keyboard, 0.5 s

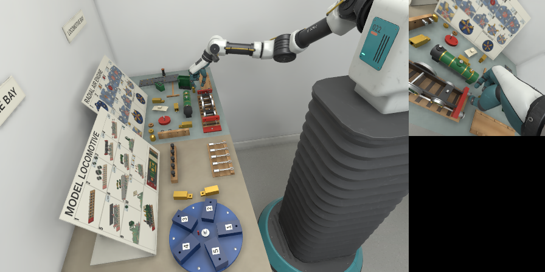R -79 621 1079, 0 100 -1, -99 -1 -11, 11, tips 15 28 124, 15 66 125, 6 42 73, -10 40 65, -21 39 59. Base. Camera 1553, -5 67 74, 100 8 0

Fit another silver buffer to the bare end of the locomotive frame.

> a12 r36 s29 j2 middle 0 1 1 ring 0 1 1
